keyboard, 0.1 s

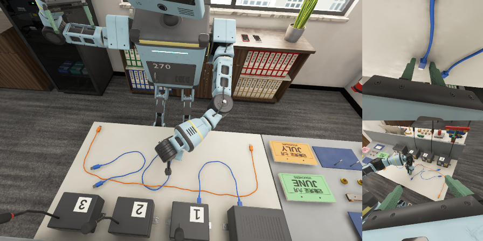R -381 268 659, 39 63 -67, -86 -2 -51, 110. L -10 774 423, 14 89 44, -96 0 29, 36. Base. Camera 789, 3 77 64, 100 -3 0

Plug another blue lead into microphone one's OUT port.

L> x36
